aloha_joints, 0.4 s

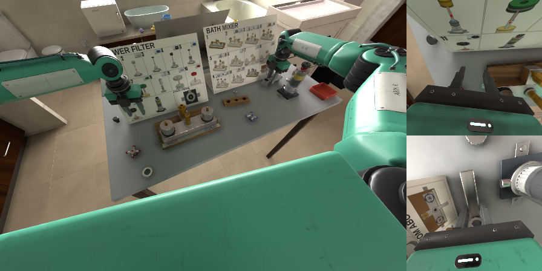R joints 91 51 -105 53 -81 80 80, 703 -562 30, -1 0 -100, -98 -20 1, 26. L joints 99 40 -101 106 94 -82 -119, 564 163 95, 1 -1 -100, -8 -100 1, 44. Torso joints 598. Base. Camera 123 -18 525, 52 -13 -85, -24 -97 0
[1.720, 0.695, -1.770, 1.855, 1.645, -1.429, -2.074, 0.40, 1.589, 0.892, -1.829, 0.932, -1.420, 1.390, 1.396, 0.23, 0.598, 0.000, 0.000, 0.000]

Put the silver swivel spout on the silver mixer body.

[1.719, 0.696, -1.771, 1.857, 1.642, -1.426, -2.073, 0.40, 1.675, 0.933, -1.854, 1.049, -1.426, 1.428, 1.303, 0.00, 0.600, 0.000, 0.000, 0.000]
